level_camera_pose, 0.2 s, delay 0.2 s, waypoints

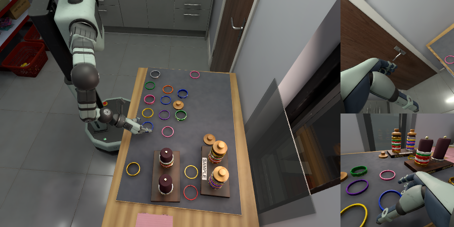R -119 852 508, 55 68 48, 67 -1 -75, 58, tips 12 -8 104, 13 88 104, 5 37 62, -8 34 55. L -2 461 1049, 0 100 0, -98 0 -18, 81, tips 13 10 103, 18 -89 104, 3 -89 105, -11 -90 102. Base. Camera 893, 1 83 56, 100 -1 0
R470713377555568548567499425058t500500500i500500500m500500500r500500500 L499615512500600500402500482081t500500500i500500500m500500500r500500500 B500500500

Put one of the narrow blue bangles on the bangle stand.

R471714377555568548566499425055t500503501i500495502m500500499
